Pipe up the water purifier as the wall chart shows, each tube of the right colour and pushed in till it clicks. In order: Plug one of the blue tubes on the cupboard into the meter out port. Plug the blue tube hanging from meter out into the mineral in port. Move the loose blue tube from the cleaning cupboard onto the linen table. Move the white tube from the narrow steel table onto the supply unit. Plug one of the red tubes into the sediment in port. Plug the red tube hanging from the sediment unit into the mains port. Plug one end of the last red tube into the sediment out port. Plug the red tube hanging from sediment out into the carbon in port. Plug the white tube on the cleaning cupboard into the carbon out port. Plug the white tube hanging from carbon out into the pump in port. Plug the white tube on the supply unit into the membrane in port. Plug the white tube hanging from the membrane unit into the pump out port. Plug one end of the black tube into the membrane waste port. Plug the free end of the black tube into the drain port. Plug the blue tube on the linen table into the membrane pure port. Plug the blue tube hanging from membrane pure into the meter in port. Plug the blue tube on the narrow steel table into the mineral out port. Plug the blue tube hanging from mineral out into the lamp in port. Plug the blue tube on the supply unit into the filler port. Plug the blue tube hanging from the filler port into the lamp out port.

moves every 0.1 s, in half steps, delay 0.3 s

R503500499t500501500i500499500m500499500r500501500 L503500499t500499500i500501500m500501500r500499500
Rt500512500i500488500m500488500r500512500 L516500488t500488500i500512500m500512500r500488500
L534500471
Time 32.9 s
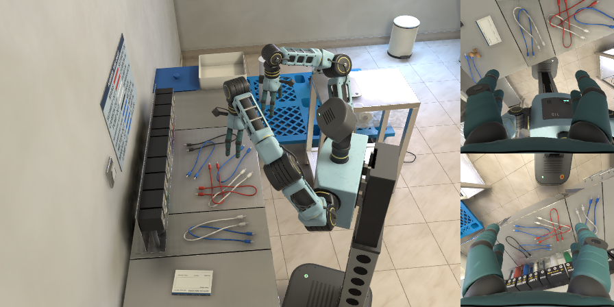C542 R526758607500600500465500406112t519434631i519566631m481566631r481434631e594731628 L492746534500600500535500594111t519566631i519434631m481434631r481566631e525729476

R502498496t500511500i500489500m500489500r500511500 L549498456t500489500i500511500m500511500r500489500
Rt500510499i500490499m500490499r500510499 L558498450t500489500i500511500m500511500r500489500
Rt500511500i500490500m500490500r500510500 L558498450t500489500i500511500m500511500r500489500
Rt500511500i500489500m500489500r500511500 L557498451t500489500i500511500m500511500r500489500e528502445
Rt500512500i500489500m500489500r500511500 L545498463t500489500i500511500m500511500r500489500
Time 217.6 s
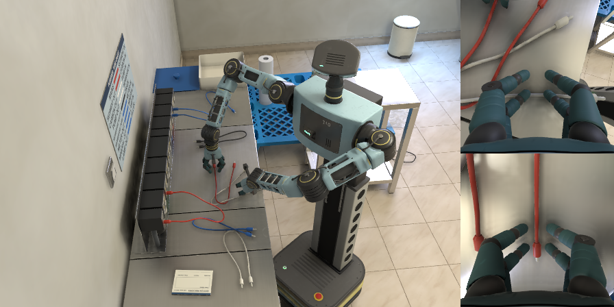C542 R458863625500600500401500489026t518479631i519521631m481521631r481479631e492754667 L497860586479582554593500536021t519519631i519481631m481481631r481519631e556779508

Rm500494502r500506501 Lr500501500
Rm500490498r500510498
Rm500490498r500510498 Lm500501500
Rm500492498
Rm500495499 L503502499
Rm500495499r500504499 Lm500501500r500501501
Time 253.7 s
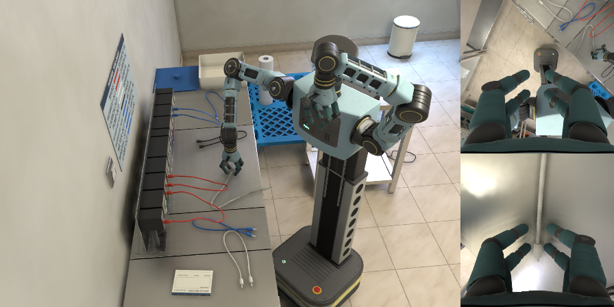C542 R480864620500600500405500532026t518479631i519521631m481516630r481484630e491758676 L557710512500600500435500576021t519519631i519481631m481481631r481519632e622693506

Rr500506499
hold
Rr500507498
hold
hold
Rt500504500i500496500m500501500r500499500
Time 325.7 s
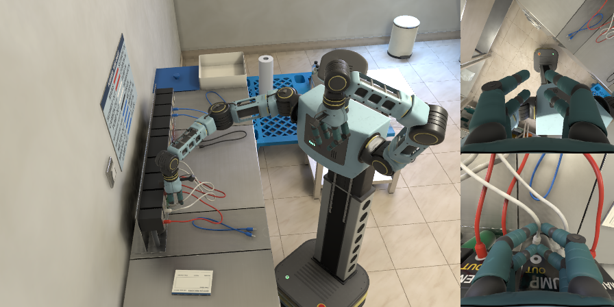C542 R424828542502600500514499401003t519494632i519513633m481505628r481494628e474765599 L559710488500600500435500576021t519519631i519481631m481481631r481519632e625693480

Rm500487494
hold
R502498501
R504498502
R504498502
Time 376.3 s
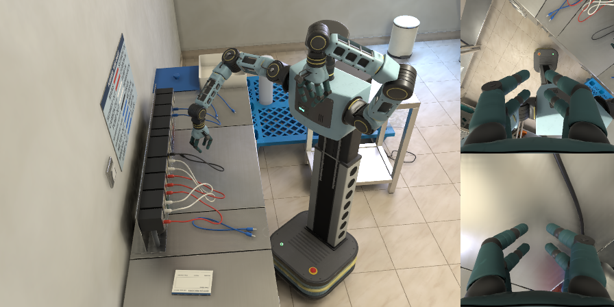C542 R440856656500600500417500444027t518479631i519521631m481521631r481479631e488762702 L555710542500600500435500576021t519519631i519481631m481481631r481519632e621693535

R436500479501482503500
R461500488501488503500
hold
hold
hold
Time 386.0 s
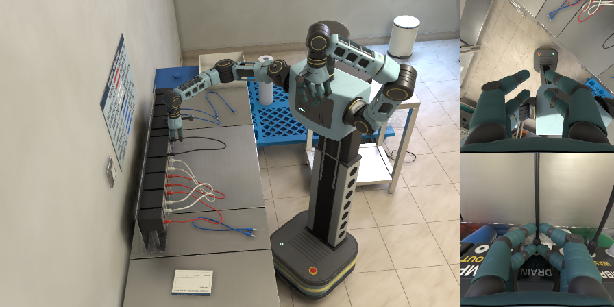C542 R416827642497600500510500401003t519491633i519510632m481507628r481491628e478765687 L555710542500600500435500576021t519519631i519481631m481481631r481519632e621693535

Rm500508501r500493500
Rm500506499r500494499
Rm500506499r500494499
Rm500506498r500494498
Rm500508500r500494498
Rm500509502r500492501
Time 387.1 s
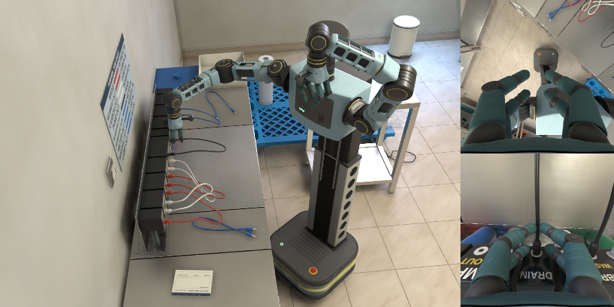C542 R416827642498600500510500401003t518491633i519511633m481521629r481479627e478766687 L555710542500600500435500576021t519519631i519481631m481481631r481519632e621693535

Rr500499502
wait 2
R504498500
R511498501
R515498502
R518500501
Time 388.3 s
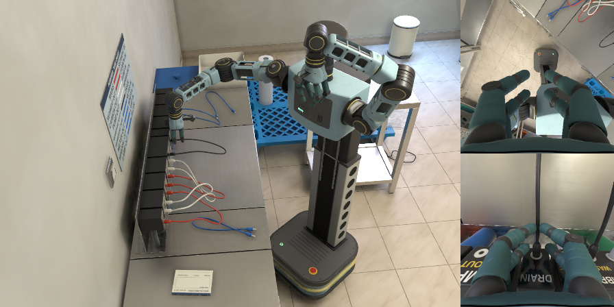C542 R417828642497600500510500401003t518491633i519511633m481521631r481479631e479765690 L554710542501600500435500576021t519519631i519481631m481481631r481519632e621693535

hold
hold
Rt500489498i500510498
Rt500484498i500513498
Rt500482498i500515498
Rt500493500i500507499
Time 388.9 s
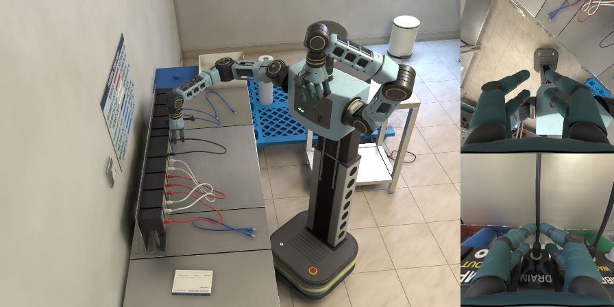C542 R418828642497600500510500401003t518491633i519511633m481521631r481479631e480765690 L555710542500600500435500576021t519519631i519481631m481481631r481519632e622693535

Rt500500501i500501500
Rt500503501
hold
Rt500501500
R508486502
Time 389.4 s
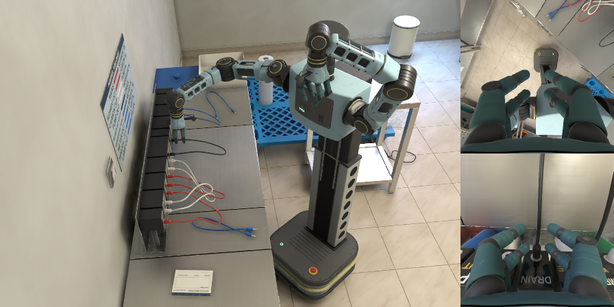C542 R419827642497600500510500401030t518476631i519523631m481521631r481479631e480765690 L556710542500600500435500576021t519519631i519481631m481481631r481519632e621693535

R515460502
R527438501
R540430502
R545440502
R533464502
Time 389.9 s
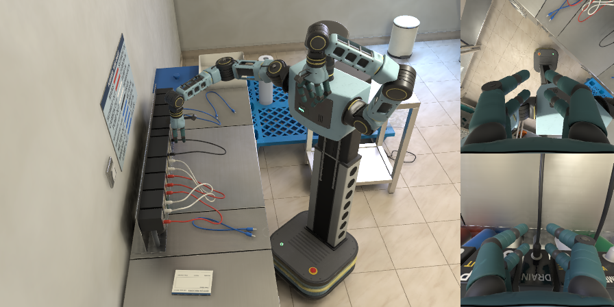C542 R419825642497600500510500401027t518478631i519522631m481521631r481479631e480764691 L555710542500600500435500576021t519519631i519481631m481481631r481519632e621693535

hold
hold
R503498499
hold
B499499500
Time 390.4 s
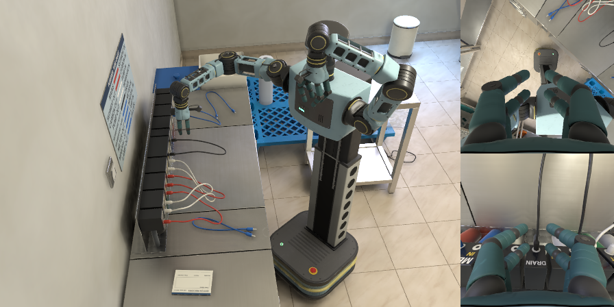C542 R426815642497600500510500401027t518478631i519522631m481521631r481479631e482760696 L555710542500600500435500576021t519519631i519481631m481481631r481519632e621693535

B494493500
B487484500
B480474501
B474466501
B468459501
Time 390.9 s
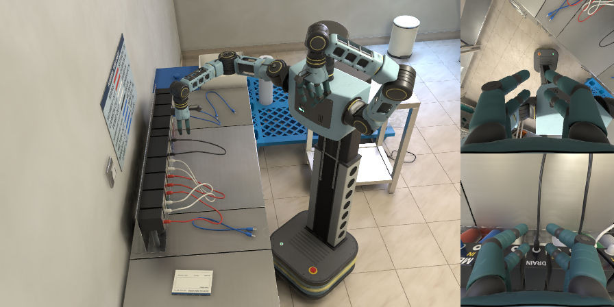C542 R426814643497600500510500401027t518478631i519522631m481521631r481479631e482760697 L555710543500600500435500576021t519519631i519481631m481481631r481519632e621693537

B464454501
B462451501
B461450501
B461451501
B463453501
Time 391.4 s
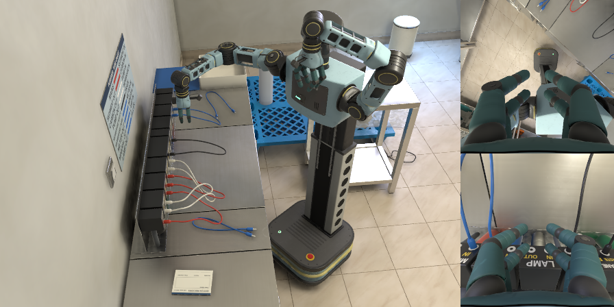C542 R425814668497600500511500401027t518478631i519522631m481521631r481479631e481760722 L555710569500600500435500576021t519519631i519481631m481481631r481519632e621693562

B466458501
B471464500
B478471500
B485480501
B492489501
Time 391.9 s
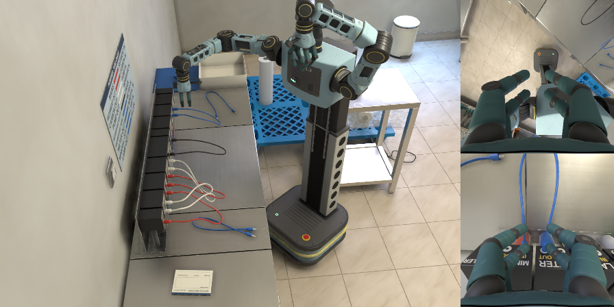C542 R424815701498600500511500401027t518478631i519522631m481521631r481479631e479760754 L553710603500600500435500576021t519519631i519481631m481481631r481519632e620693595

hold
hold
hold
hold
hold
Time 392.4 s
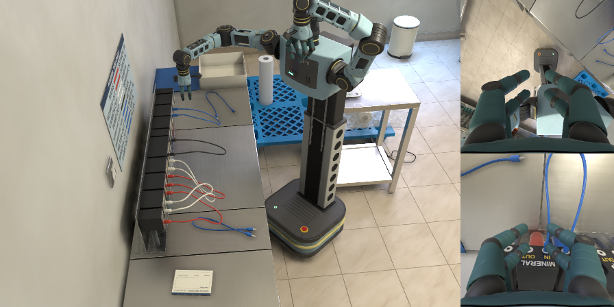C542 R423815713497600500511500401027t518478631i519522631m481521631r481479631e478760766 L553710614500600500435500576021t519519631i519481631m481481631r481519632e619693607

hold
hold
hold
hold
R523500513500484500500
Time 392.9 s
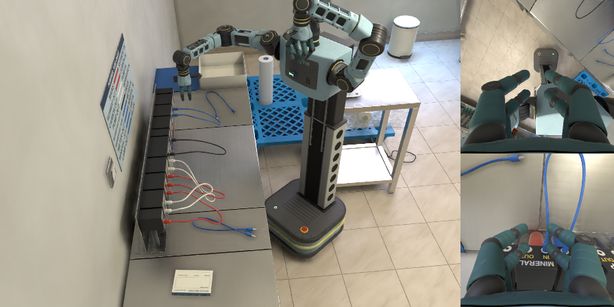C542 R423815713498600500511500401027t518478631i519522631m481521631r481479631e479760766 L553710614500600500435500576021t519519631i519481631m481481631r481519632e619693607

R544504529500464500500
R566508546500444500500
R582510554501430498500
R591510559501422498500
R594512561501420498500
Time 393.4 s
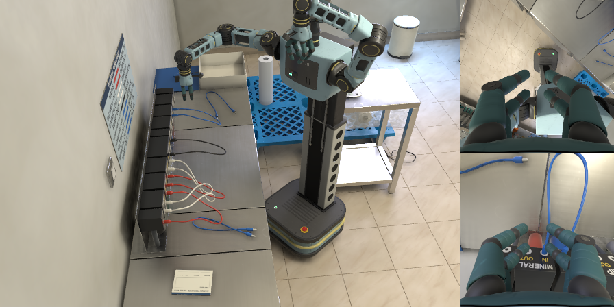C542 R426815714497600500520500402027t518478631i519522631m481521631r481479631e481758770 L552710613500600500435500576021t519519631i519481631m481481631r481519632e619693607

R594512561500418496500
R594512561502418496500
R591516559502418496500e574448539
R589524558501420498500
R578542552501420498500
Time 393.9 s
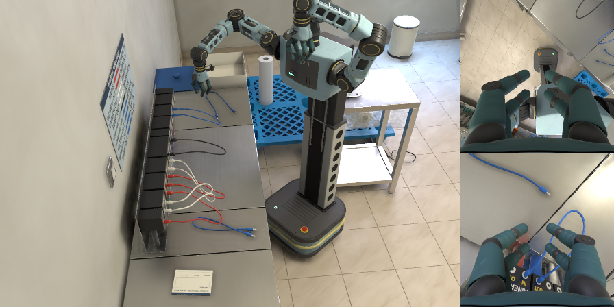C542 R445818727497600499571501429027t518478631i519522631m481521631r481479631e495745783 L553710614500600500435500576021t519519631i519481631m481481631r481519632e619693607

R571560546502420496500
R563574539502420496500
R559582537501420498500
R555584537500420500500
R556582535502422501500
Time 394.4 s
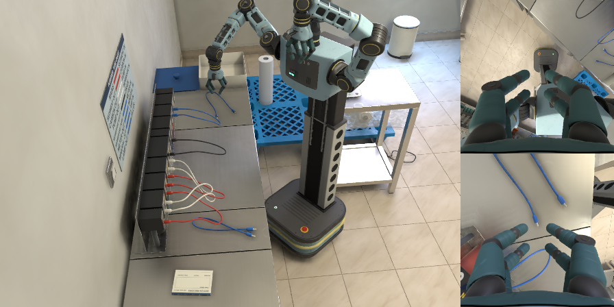C542 R463826739499600499599501485027t518478631i519522631m481521631r481479631e509735789 L553710614500600500435500576021t519519631i519481631m481481631r481519632e619693607

R552574534502440501500e489508499
R546562528500460500500
R530538516500480500500
R516516509
hold
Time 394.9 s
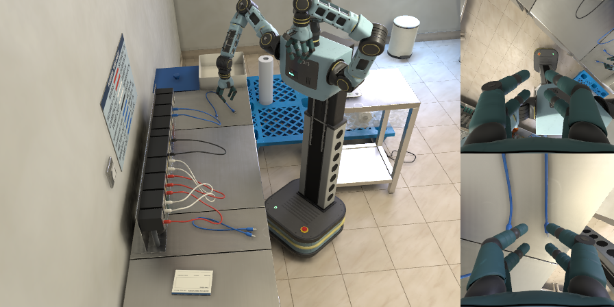C542 R475845747500600500590500543027t518478631i519522631m481521631r481479631e508734788 L553710614500600500435500576021t519519631i519481631m481481631r481519632e619693607

hold
hold
R504518500500502500500
R504538500
R504552500500504500500
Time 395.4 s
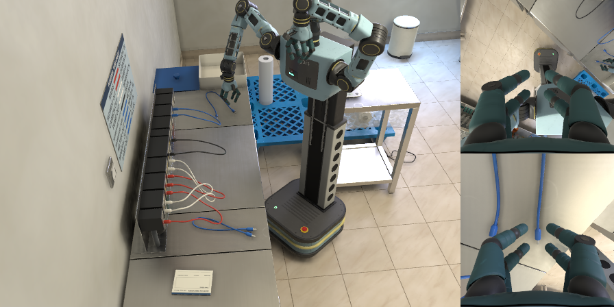C542 R479850749500600500586500551027t518478631i519522631m481521631r481479631e507735788 L553710614500600500435500576021t519519631i519481631m481481631r481519632e619693607

R504552502
R504552502
R502548501
R503534499
hold
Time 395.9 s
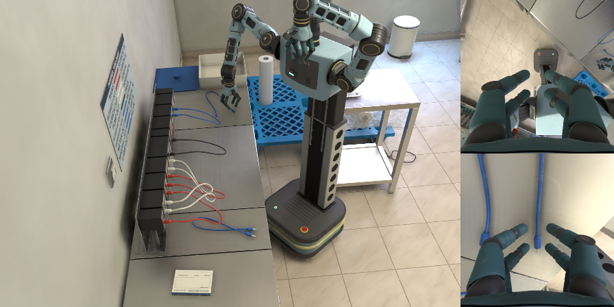C542 R479859749500600500587500549027t518478631i519522631m481521631r481479631e502740787 L553710614500600500435500576021t519519631i519481631m481481631r481519632e619693607

Rr500499500
hold
hold
Rt500507500i500493501m500493501r500507501
Rt500512500i500494502m500490499r500510499
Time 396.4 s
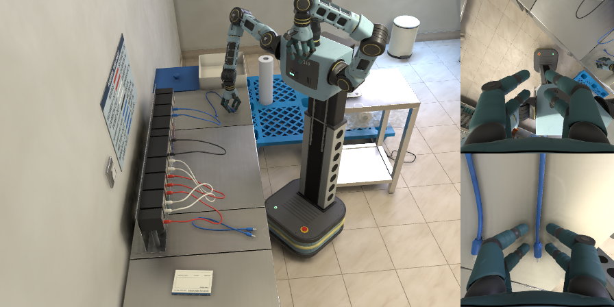C542 R479864749499600500587501549026t518479631i519521631m481521630r481479631e498744785 L553710613500600500435500576021t519519631i519481631m481481631r481519632e619693607

Rt501512500r500510498
Rt501513499i500494501
Rt501507500i500493501m500496499r500505499
Rt500499500i500493500r500505499
Rt500493500r500506499
hold
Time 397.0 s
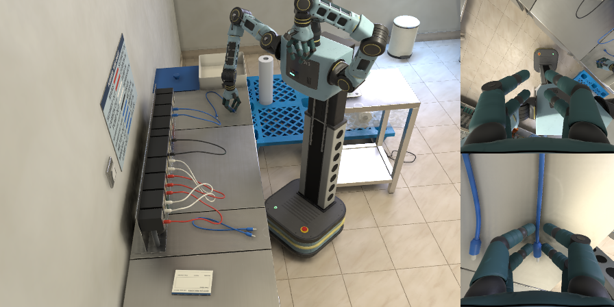C542 R480863749500600501587500549009t519491631i519516632m481514630r481486630e498744785 L554710613500600500435500576021t519519631i519481631m481481631r481519632e619693607

hold
hold
hold
Rt499505500i500493499m500501500r500499500
hold
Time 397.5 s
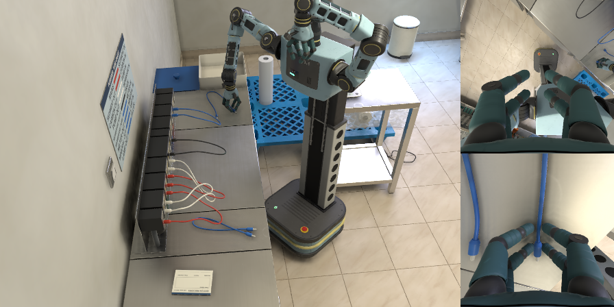C542 R480863749501600501587499549011t519487631i519515632m481514631r481487631e498744785 L554710613500600500435500576021t519519631i519481631m481481631r481519632e619693607

Ri500493499
Rt500505500i500494499
Rt500505500
Rt500505500
Rt500506500i500493499
Rt500502499i500496499m500498500r500501500
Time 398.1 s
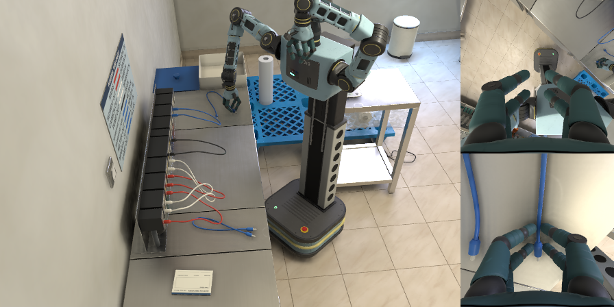C542 R480863749500600501587499549004t518492631i519513632m481516631r481486631e498744785 L554710613500600500435500576021t519519631i519481631m481481631r481519632e619693607

Rt500507496i500488495m500490497r500509497
Rt500512493i500480491m500483493r500516493
Rt500515493i500476489m500480491r500520491
hold
hold
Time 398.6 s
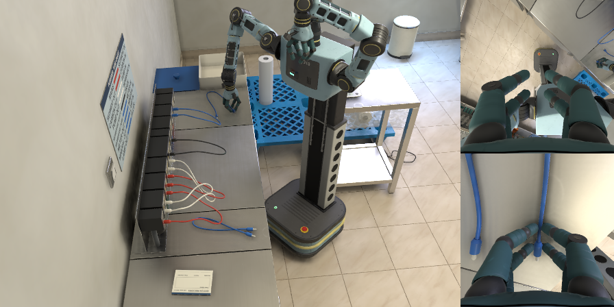C542 R480863749500600501587499549003t518494632i519514632m481515631r481487631e498744785 L553710613500600500435500576021t519519631i519481631m481481631r481519632e619693607

R495472502
R486436501498504499500t500514493
R470396500500522500500e556446519
R457378499500544500500e565448522
R446372498500564500500
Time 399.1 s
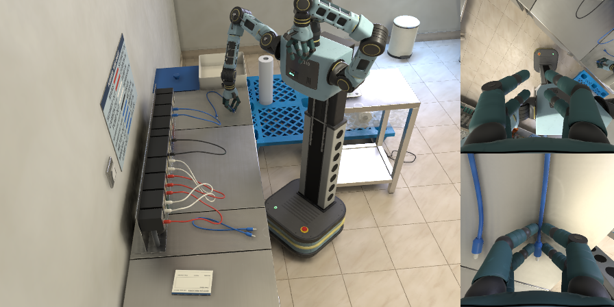C542 R479861749500600501587500549003t518494632i519514632m481514631r481489630e499744785 L553710613500600500435500576021t519519631i519481631m481481631r481519632e619693607

R439372498498576499500
R436374496498582499500
R435374498498584499500
R439374498493584501500
R445374500485584503500
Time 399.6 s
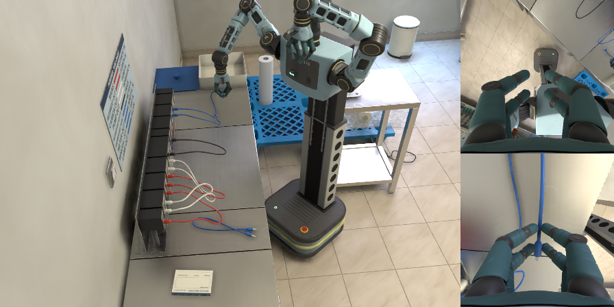C542 R467834749500600500600500510003t518494632i519513632m481514631r481489630e511733789 L553710614500600500435500576021t519519631i519481631m481481631r481519632e619693607

R456374501477582508500
R465374501474580513500
R468372500474578518500
R468372500475578520500
R469372499478578524500e548492504
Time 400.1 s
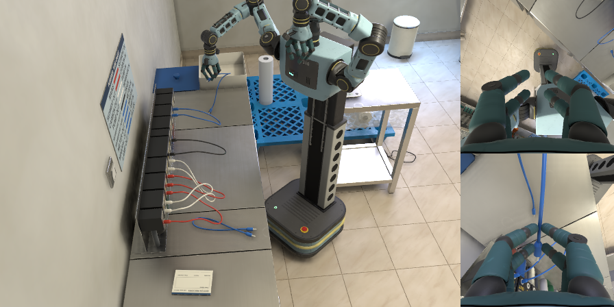C542 R454807749495600491585500448003t518494632i519513632m481514631r481489630e519730791 L552710614500600500435500576021t519519631i519481631m481481631r481519632e619693607

R467374498480578528500e537508507
R467374498485578531500e517526511
R467374498487576532500e496532511
R466368495491560534500e485518506
R466366488493542537500
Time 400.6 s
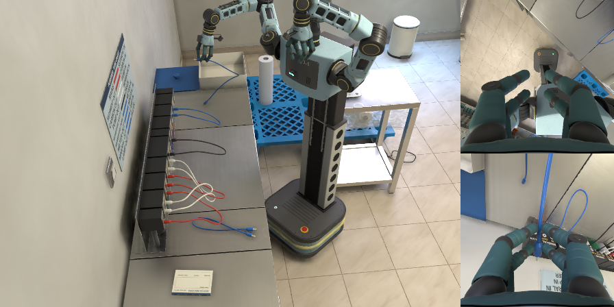C542 R446779749469594486541500409003t518494632i519513632m481514631r481489630e530728792 L553710614500600500435500576021t519519631i519481631m481481631r481519632e619693607

R471372461494522540500
R479384427495510543500
R487406395496502544500
R495424372497500542500
R499436362497500530500
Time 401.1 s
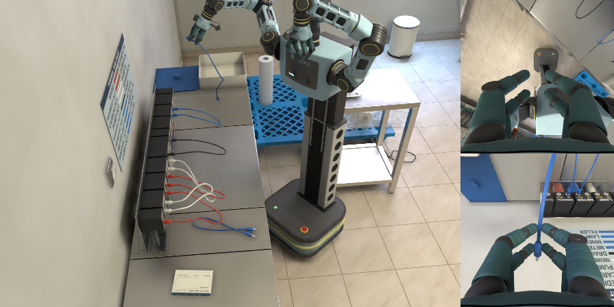C542 R437750745442581496506499400003t518494632i519513632m481514631r481489630e527730792 L553710614500600500435500576021t519519631i519481631m481481631r481519632e619693607

R499438358498500520500e419440439
R496440358e435414419
R497442361497498505500e457402403
R501448375
R504458397e477442421
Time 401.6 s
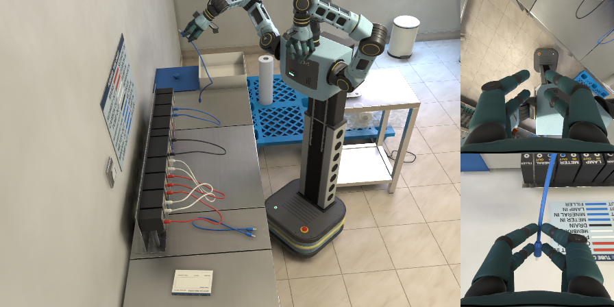C542 R434733717424565497504500400003t518494632i519513632m481514631r481489630e513721784 L553710614500600500435500576021t519519631i519481631m481481631r481519632e619693607

R506474435e481472451
R505488471
hold
hold
hold
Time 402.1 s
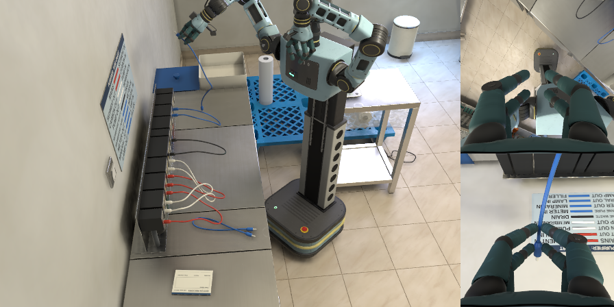C542 R433724694424565497504500400003t518494632i519513632m481514631r481489630e506704766 L553710613500600500435500576021t519519631i519481631m481481631r481519632e619693607

R503498499
hold
hold
B504505500
B512515500
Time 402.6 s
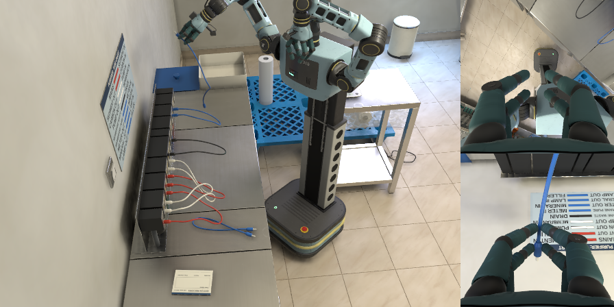C542 R433724694423564496505499400003t518494632i519513632m481514631r481489630e505704765 L553710614500600500435500576021t519519631i519481631m481481631r481519632e619693607

B521527499
B529536499
B534542500
B535543500
B532541500
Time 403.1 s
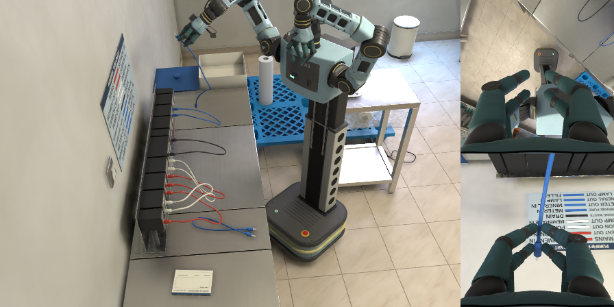C542 R433724686423564495505498400003t518494632i519513632m481514631r481489630e505704757 L553709606500600499435501576021t519519631i519481631m481481631r481519632e619693599

B527534500
B520524499
B510513499
hold
hold
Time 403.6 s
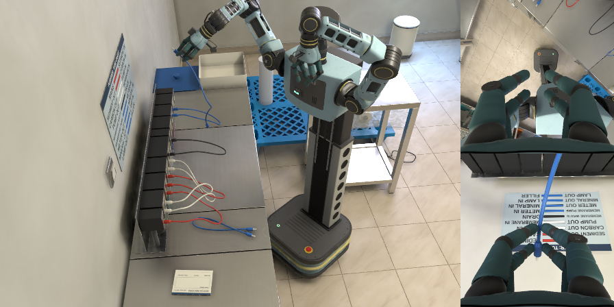C542 R434724654423564496505500400003t518494632i519513632m481514631r481489630e507704729 L554710573500600501435500576021t519519631i519481631m481481631r481519632e620693571

L501498507
hold
hold
hold
hold
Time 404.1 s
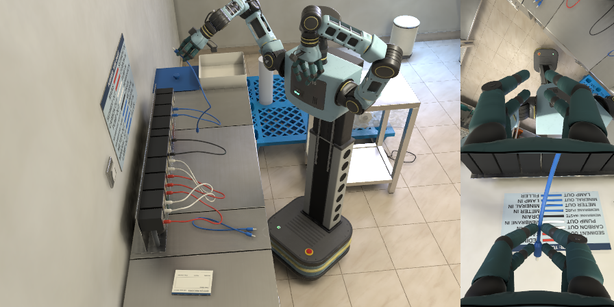C542 R434724656423564496505499400003t518494632i519513632m481514631r481489630e507704726 L554709575500600500435500576021t519519631i519481631m481481631r481519632e620693567

hold
hold
hold
hold
hold
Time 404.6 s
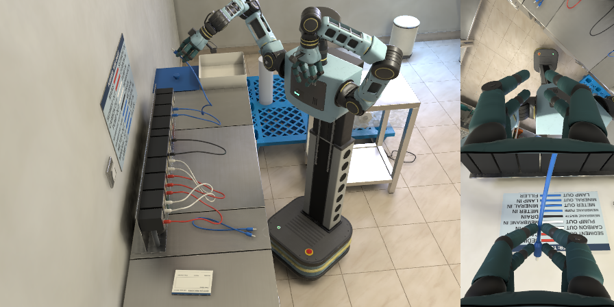C542 R434724654423564496505499400003t518494632i519513632m481514631r481489630e507704725 L554710573500600500435500576021t519519631i519481631m481481631r481519632e620693567

hold
hold
hold
hold
hold
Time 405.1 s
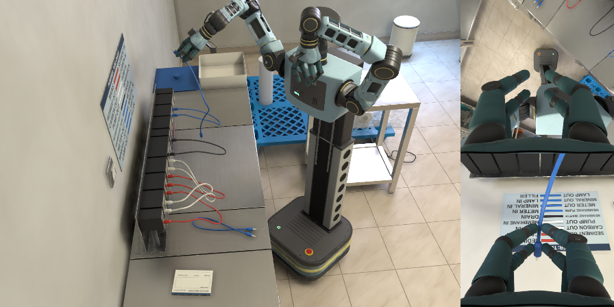C542 R434724654423564496505499400003t518494632i519513632m481514631r481489630e507704725 L554710573500600500435500576021t519519631i519481631m481481631r481519632e620693567

hold
hold
hold
hold
hold
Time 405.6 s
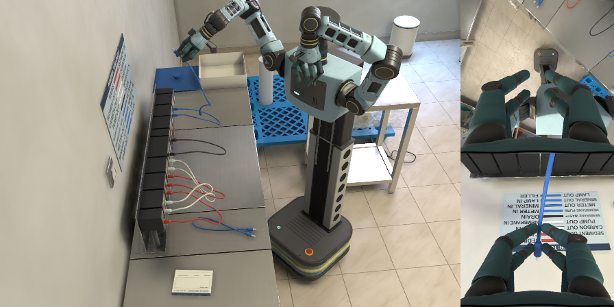C542 R434724654423564496505499400003t518494632i519513632m481514631r481489630e507704725 L554710573500600500435500576021t519519631i519481631m481481631r481519632e620693567

hold
R526518489500500496500
R549538477501498489500
R578562463504496477500e482504488
R591578455504494463500e472504480
